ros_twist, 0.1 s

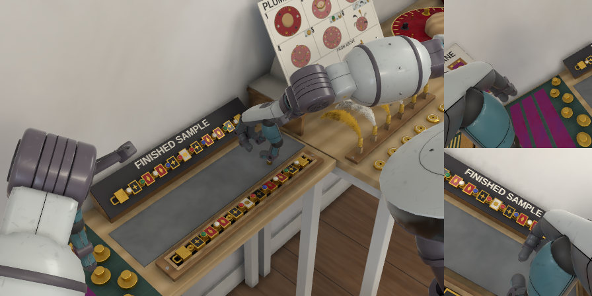R 714 -231 841, 1 11 -99, 100 1 1, 11, tips 24 36 133, 26 81 136, 9 54 93. L 640 321 1078, 0 0 -100, -100 0 0, 119, tips 22 14 152, 30 -130 154, 6 -130 154. Base. Camera 73 514 1689, 55 -53 -64, -73 -69 -5

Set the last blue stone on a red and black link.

right_twist: {linear: {x: 0.050, y: -0.256, z: -0.055}, angular: {x: 0.00, y: 0.00, z: 0.00}}
right_gripper: {position: 0.012}
right_thumb: {thumb_x: 0.000, thumb_y: 0.000, thumb_z: 0.000}
right_index: {index_x: 0.000, index_y: 0.000, index_z: 0.000}
right_middle: {middle_x: 0.000, middle_y: 0.000, middle_z: 0.000}
left_twist: {linear: {x: 0.000, y: 0.000, z: 0.000}, angular: {x: 0.00, y: 0.00, z: 0.00}}
left_gripper: {position: 0.119}
left_thumb: {thumb_x: 0.000, thumb_y: 0.000, thumb_z: 0.000}
left_index: {index_x: 0.000, index_y: 0.000, index_z: 0.000}
left_middle: {middle_x: 0.000, middle_y: 0.000, middle_z: 0.000}
cmd_vel: {linear: {x: 0.000, y: 0.000}, angular: {z: 0.00}}
